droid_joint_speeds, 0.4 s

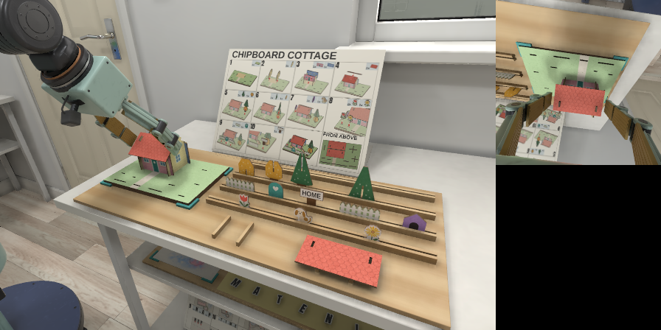R joints 70 34 144 107 35 4, 385 -432 98, 58 0 -82, 0 100 0, 134. Torso joints 18. Base. Camera -94 -961 382, 77 43 -47, 46 -89 -6

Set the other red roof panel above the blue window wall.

[0.10, -0.12, -0.02, -0.29, -0.02, 0.23, 0.24, 0.000, 0.000, 0.000, 0.000]
